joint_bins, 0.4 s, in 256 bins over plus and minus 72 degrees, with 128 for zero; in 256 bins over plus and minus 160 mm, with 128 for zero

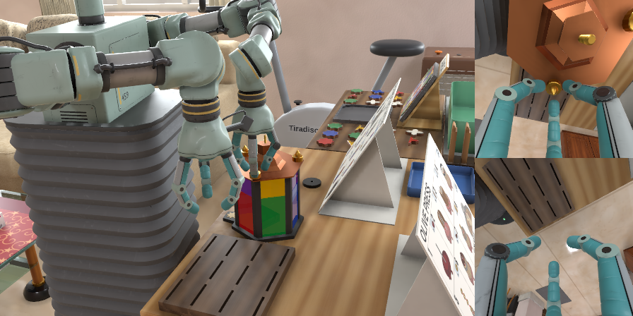R joints 125 67 -120 113 -111 105 -104, 416 -381 1020, 0 0 -100, 39 -92 0, 44, tips 0 -30 147, 26 15 147, -26 15 147. L joints 103 -4 -104 89 -103 90 102, 434 -107 956, 0 0 -100, 77 63 0, 30, tips 0 23 147, 20 -11 146, -20 -11 146. Torso joints 360. Base. Camera 664 -1075 1412, -25 88 -40, 97 24 -6

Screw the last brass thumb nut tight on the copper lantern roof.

128 128 128 128 128 128 128 80 128 128 128 128 128 128 128 128 128 122 129 132 129 119 133 213 52 128 126 128 126 129 128 129 129 128 128 128 128 128
